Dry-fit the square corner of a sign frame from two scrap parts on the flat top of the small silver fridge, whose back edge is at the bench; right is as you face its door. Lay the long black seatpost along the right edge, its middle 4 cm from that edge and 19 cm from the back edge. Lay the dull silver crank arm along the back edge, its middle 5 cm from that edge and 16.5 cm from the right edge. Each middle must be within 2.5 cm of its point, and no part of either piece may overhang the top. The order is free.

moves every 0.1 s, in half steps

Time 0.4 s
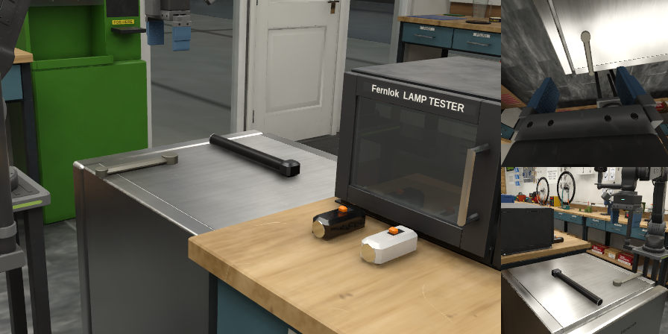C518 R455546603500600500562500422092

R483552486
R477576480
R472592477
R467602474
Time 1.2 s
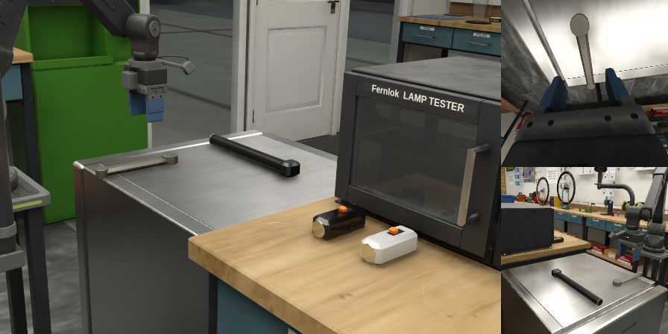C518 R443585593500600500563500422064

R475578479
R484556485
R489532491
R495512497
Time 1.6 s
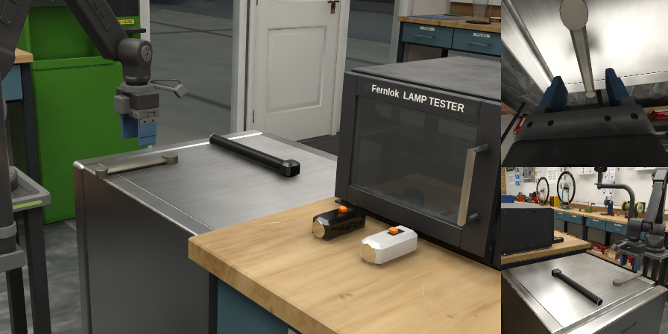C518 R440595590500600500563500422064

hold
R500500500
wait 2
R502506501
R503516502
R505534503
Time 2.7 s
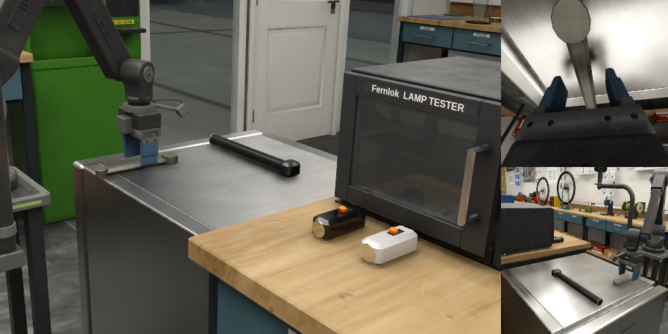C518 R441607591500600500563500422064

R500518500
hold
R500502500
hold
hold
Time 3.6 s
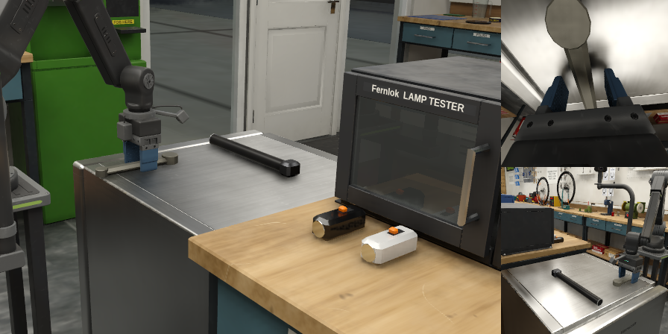C518 R441609591500600500562500422057

R500500500500500500460
R500500500500500500460
R500500500500500500460
R500500500500500500466
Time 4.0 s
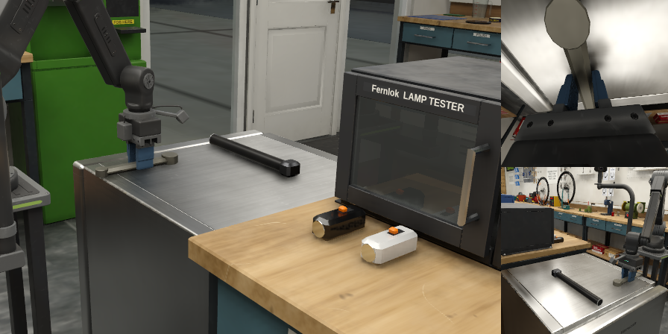C518 R441609591500600500562500422026

hold
hold
R500496500
R501490498
R508476496
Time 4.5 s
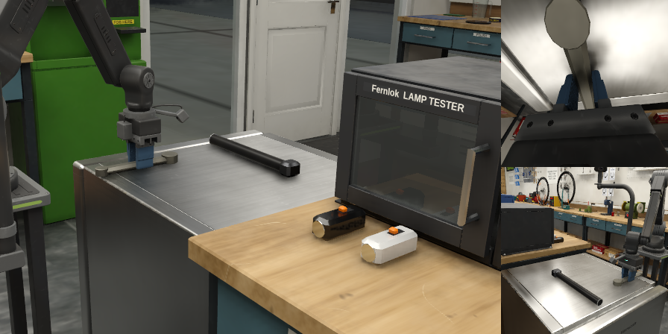C518 R441609591500600500562500422026

R519460486
R538450472
R561456451
R578470436
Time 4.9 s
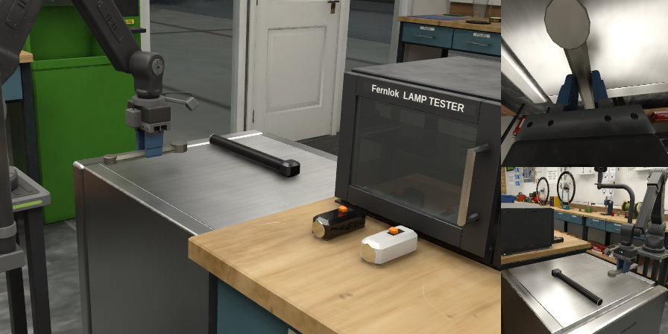C518 R449600585500600500562500422026

R585484429
R588494429
R591500428
R591500428
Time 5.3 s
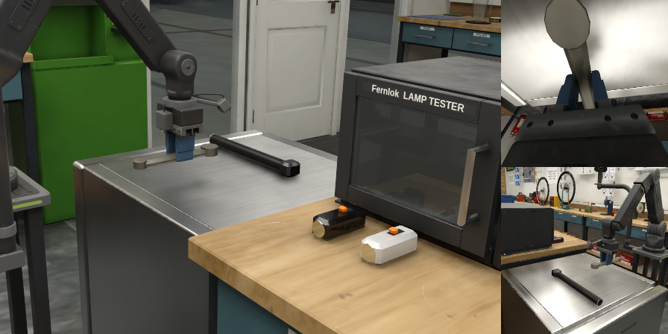C518 R467598570500600500562500422026

R591500428
R589500427
R589500427
R590500430
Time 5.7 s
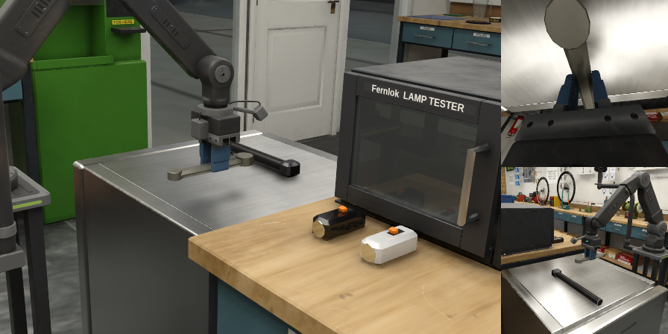C518 R486598555500600500562500422026

R590500430
R590502430
R588506429
R578514436
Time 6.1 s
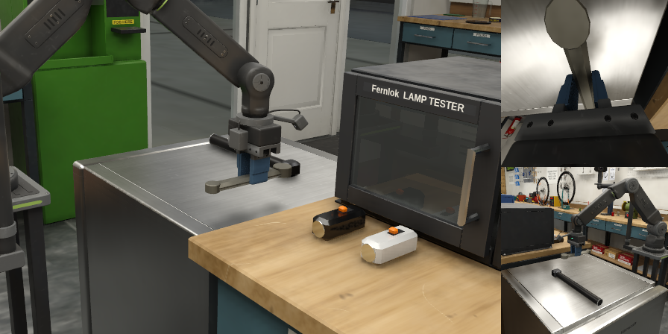C518 R505599540500600500562500422026

R563524448
R543526468
R522522485
R508512496
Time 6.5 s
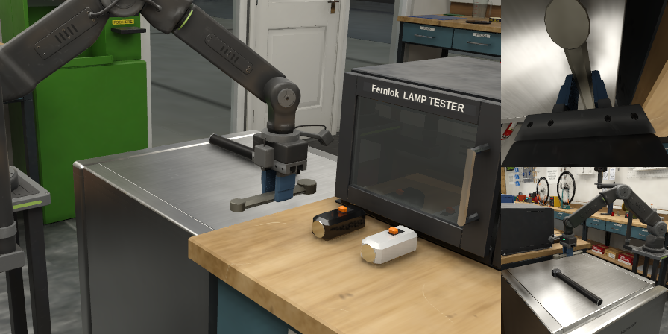C518 R515604532500600500562500422026

hold
hold
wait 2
R500504500500502500500
R498510499
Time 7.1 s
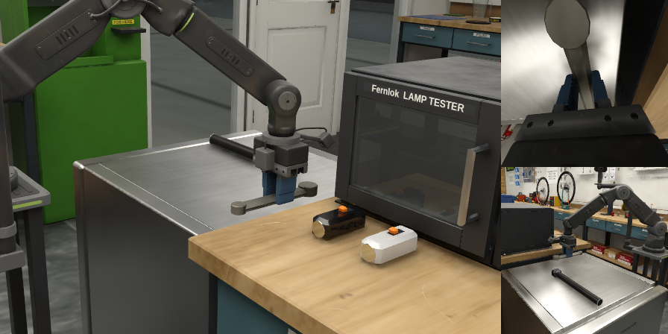C518 R515605532500600500562500421026

R498518499
R500522500
R500518500
R501510498500500500539
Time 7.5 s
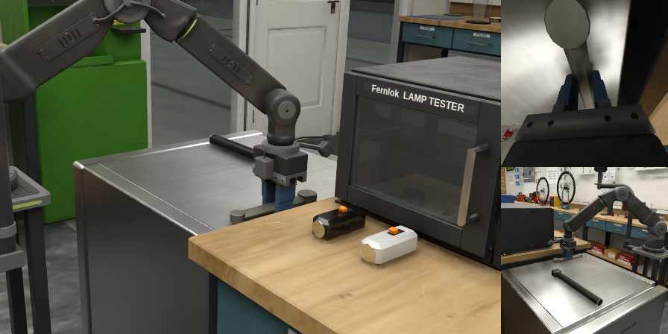C518 R515609532500600500562500421026

R501504498
hold
hold
hold
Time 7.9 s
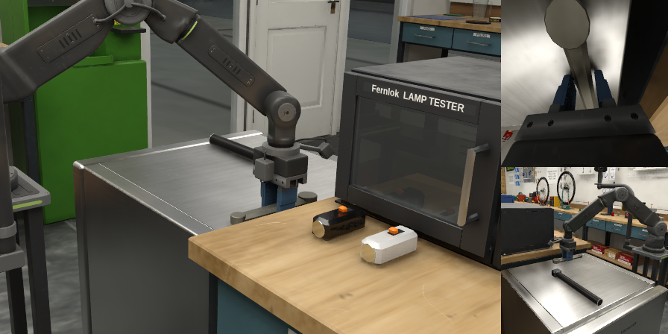C518 R515609531500600500562500421038

hold
hold
hold
hold
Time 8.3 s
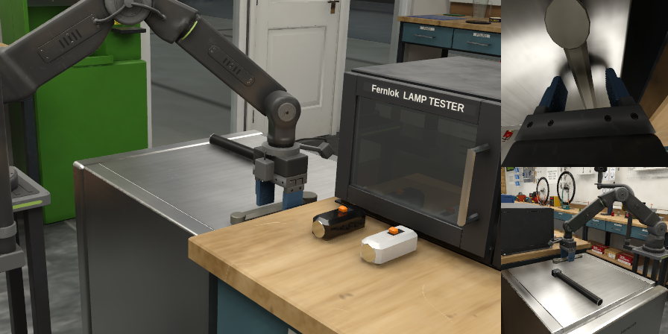C518 R515609531500600500562500421065

hold
R500492500
R499482502500502500500
R499460504500512500500
R498444511500522500500
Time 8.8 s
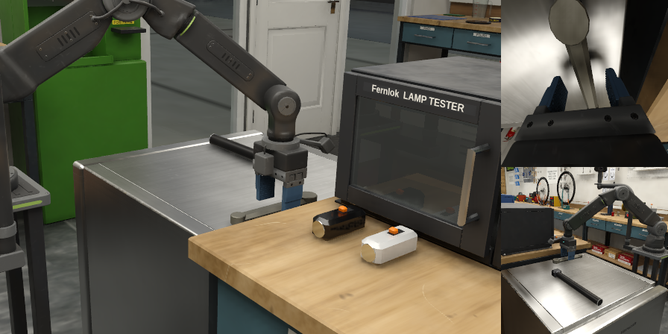C518 R515605532500600500559500419065

R497438527500532500500
R495444544500538500500
R493458562500540500500
R491476571500540500500
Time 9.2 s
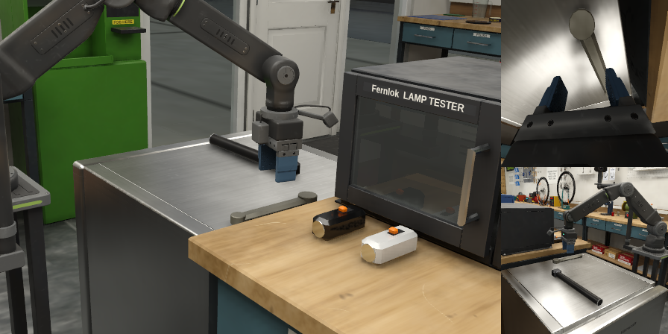C518 R514594540500600500536500407065

R491488575500538500500
R492496574500538500500
R490502573500540500500
R490502573502540501500
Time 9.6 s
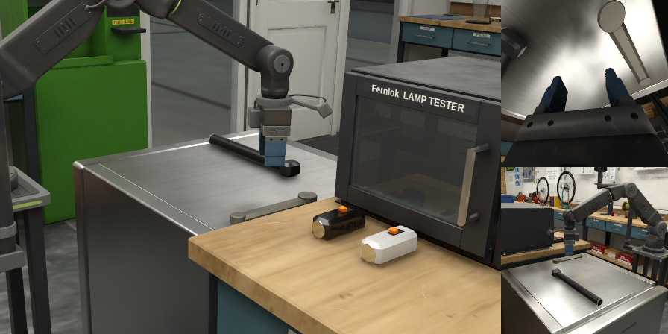C518 R512592556500600499508499400065

R490504573502540501500
R492502574500540500500
R492502574500540500500
R490504573500540500500
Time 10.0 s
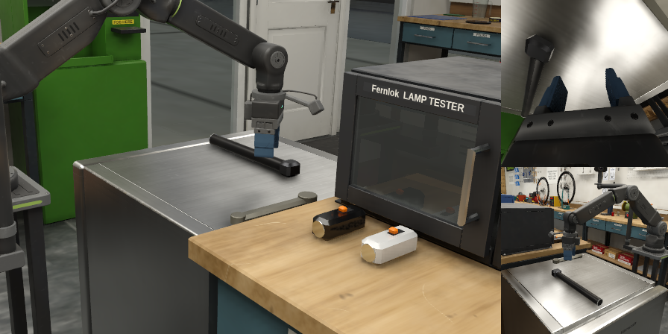C518 R510593572500600500479500402065

R490504573500540500500
R490502573501540498500
R492502574501540498500
R491502575500540500500
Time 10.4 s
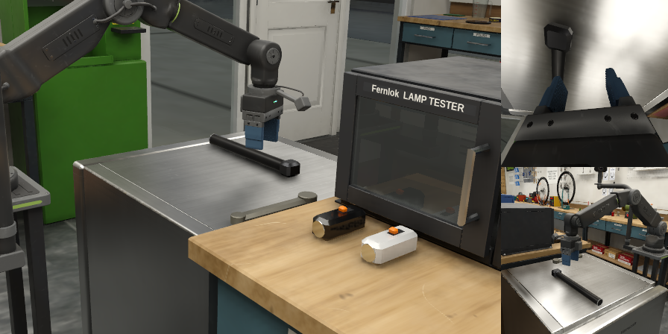C518 R508593587501600500451500413065

R490504577502540501500
R490502577502538501500
R492502574500536500500
R493502565500532500500
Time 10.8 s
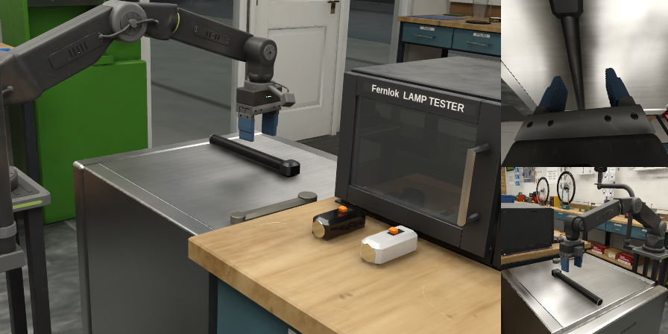C518 R506594604500600500429500430065

R495502544500522500500
R496502524500512500500
R499500509
R501500503
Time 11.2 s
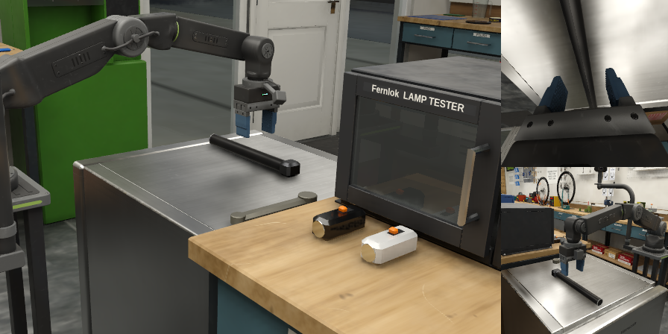C518 R505594610500600499422499438065

hold
hold
R500500500
R500504500
R500510500
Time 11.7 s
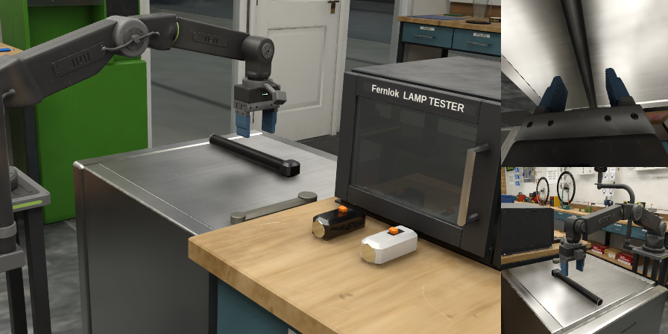C518 R505594610500600500422500438065

R500526500
R500546500
R500556500
R500556500
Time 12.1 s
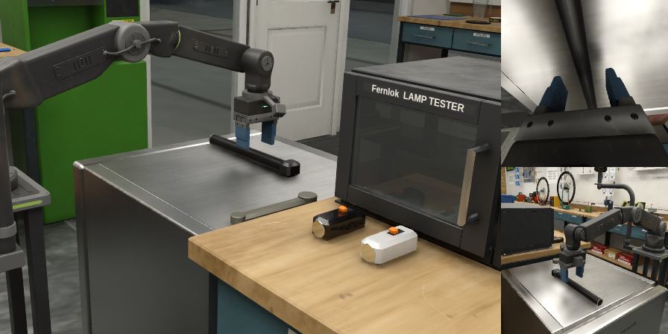C518 R505603610500600500422499438065

R500542500
R500526500
R502512501
hold
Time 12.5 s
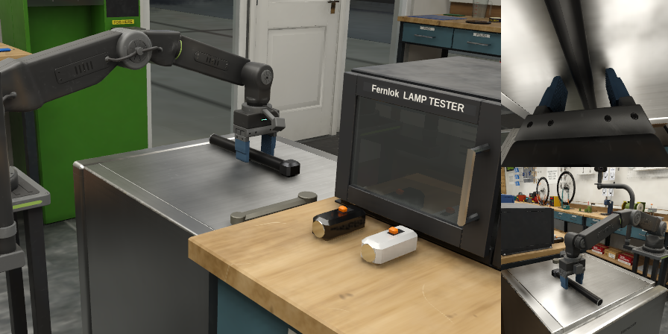C518 R505609610500600500422500438065

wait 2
R500500500500500500460
R500500500500500500460
R498500499500500500460
hold
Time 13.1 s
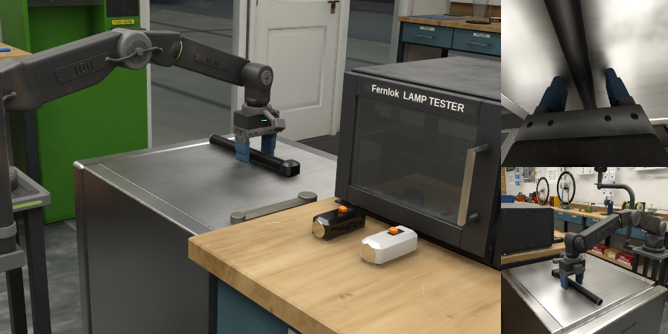C518 R505609610500600500422500438061

R500500500
R502500501500500500460
R500500500500500500460
R500500500500500500462
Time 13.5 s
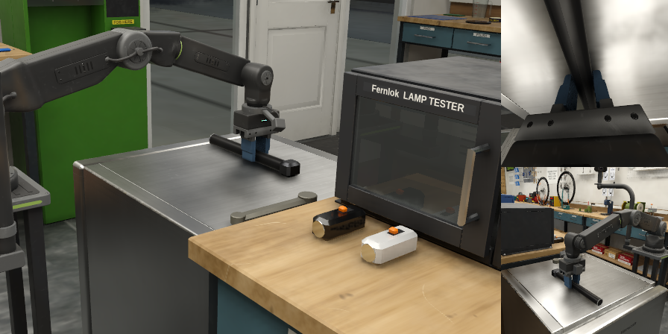C518 R505609610500600500422500438027

hold
hold
R500496500
R500490500
R498476496
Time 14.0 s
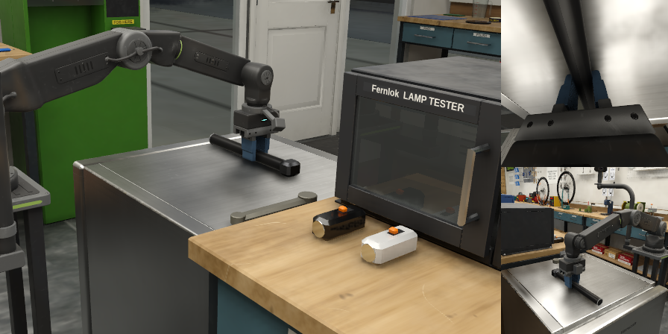C518 R505609610500600500422500438026

R495458489
R489442473
R476438449
R465448426
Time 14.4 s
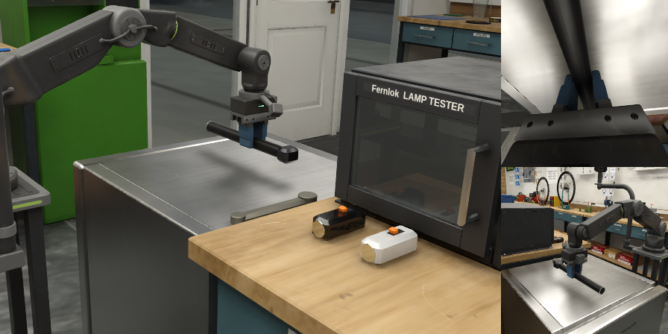C518 R502598604500600500422500438026

R456468411
R451484403
R451494400
R451498400
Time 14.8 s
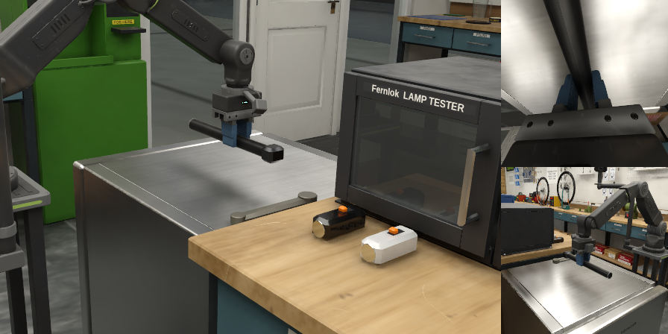C518 R493594585500600500422500438026

R451500400
R452500402
R451500403
R451500403
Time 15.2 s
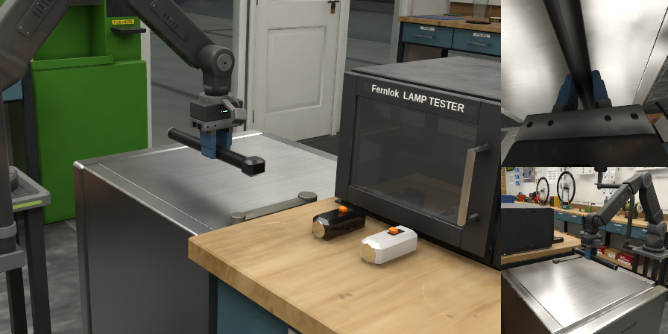C518 R483594564500600500422500438026

R452500402
R454506403
R453516407
R461528421
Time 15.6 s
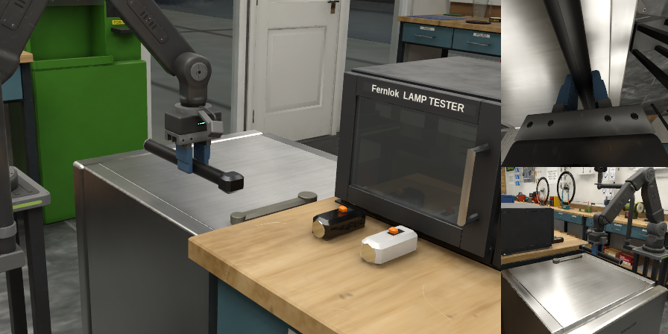C518 R473596543500600500422500438026

R473540444
R485538468
R494526487
R499512497
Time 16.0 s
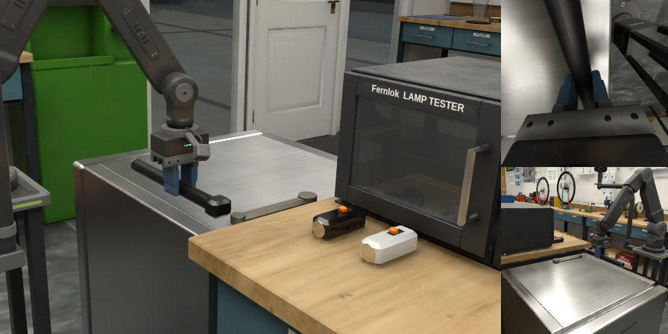C518 R469603535500600500422500438026

hold
hold
hold
R500504500
R500510500
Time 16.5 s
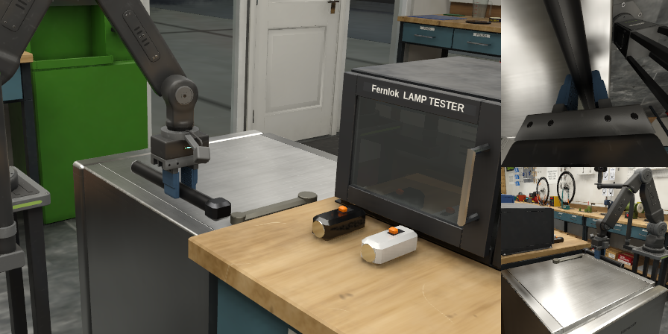C518 R469604535500600500422500438026

R500518500
R499520502
R499516502
R502510501500500500538
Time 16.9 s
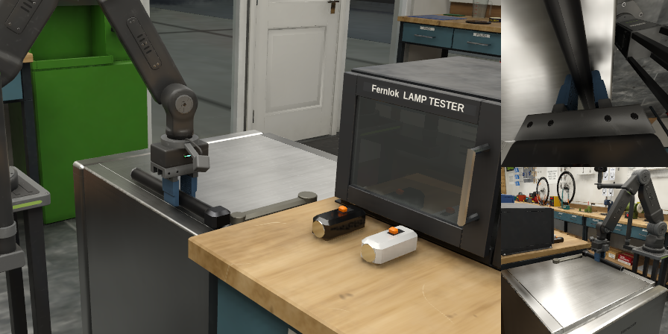C518 R469608535500600500422500438026

hold
hold
R498500499
hold
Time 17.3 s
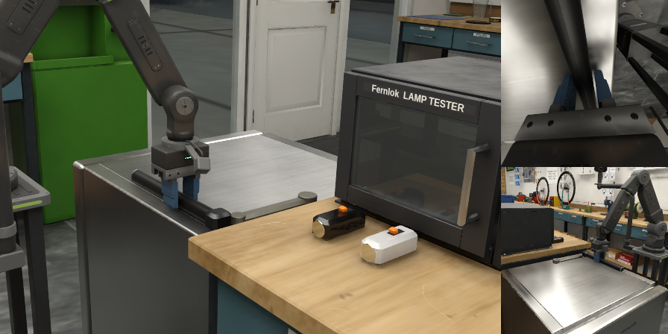C518 R469609535500600500422500438038

hold
R500500500
hold
hold
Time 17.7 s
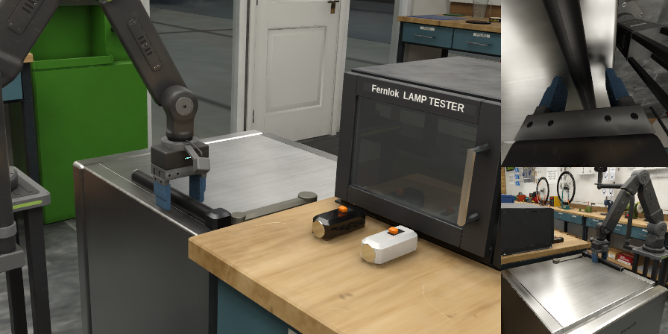C518 R469609535500600500422500438064

hold
R500492500
R500482500500500500530
R500462500
R500440500
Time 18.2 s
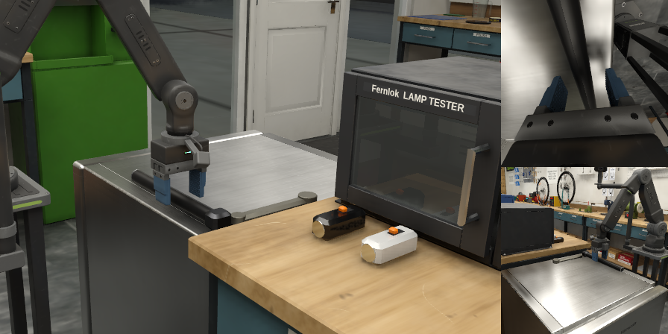C518 R469605535500600500422500438064

R500422500
R502416501
R500420500
R500432500
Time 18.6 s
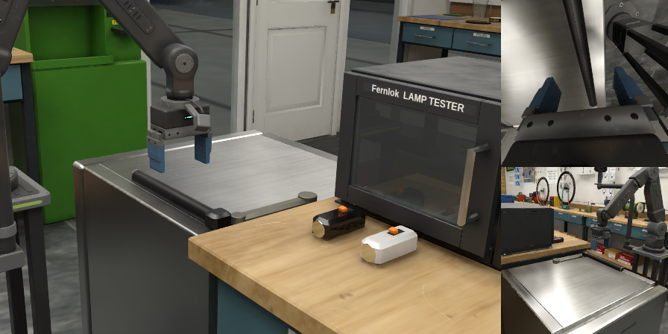C518 R469588535500600500422500438093

R500456500
R500478500
R500492500
hold
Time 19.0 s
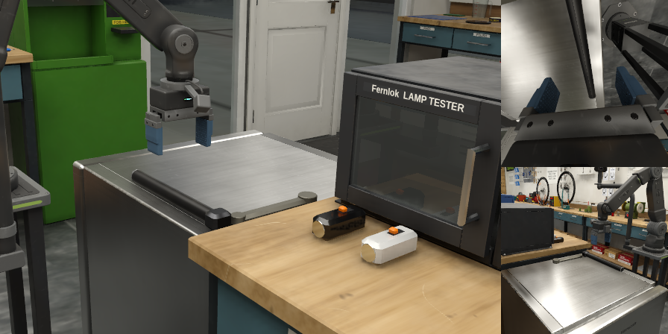C518 R469582535500600500422500438094

hold
R500500500
hold
hold
